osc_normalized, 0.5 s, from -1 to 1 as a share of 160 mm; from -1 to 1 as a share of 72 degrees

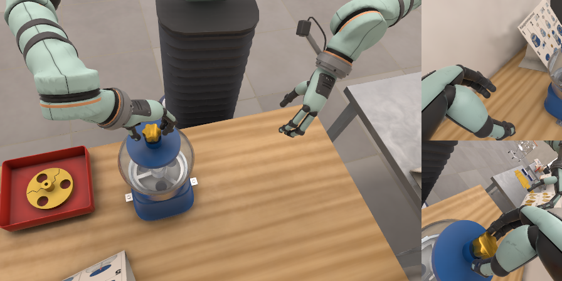R 550 -192 324, 0 0 -100, -27 96 0, 40, tips 12 13 105, 18 65 105, 4 65 105. L 551 79 342, -10 -41 -91, -97 24 0, 52, tips 13 -7 105, 18 -72 105, 4 -71 105. Camera 862 -159 825, -48 14 -86, 15 99 8

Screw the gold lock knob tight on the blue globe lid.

[-0.001, 0.003, 0.004, 0.001, 0.000, 0.098, 0.25, 0.001, -0.003, 0.001, -0.003, -0.028, 0.001, 0.000, -0.046, 0.000, -0.001, 0.006, 0.000, 0.000, 0.000, 0.000, -0.30, 0.000, 0.000, 0.000, 0.000, 0.000, 0.000, 0.000, 0.000, 0.000]
